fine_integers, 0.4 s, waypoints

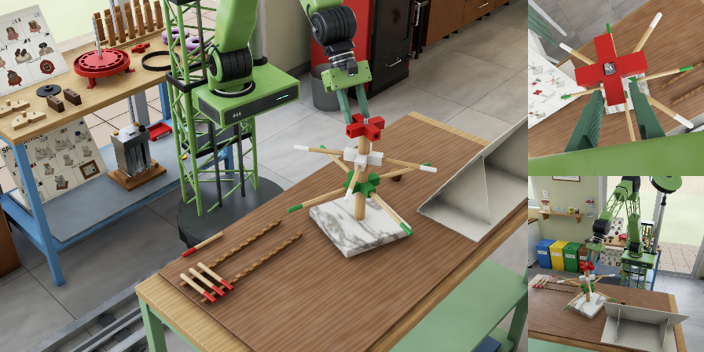R 885 -145 1149, 54 -10 -84, -18 -98 0, 38. Base. Camera 1888 -1117 1972, -67 46 -58, 58 81 -4
88501,-14529,114898,29534,-2677,8734,3757,0,0,0

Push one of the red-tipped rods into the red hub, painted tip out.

85554,-17653,117310,29710,-4835,7847,2457,3,-9,-2
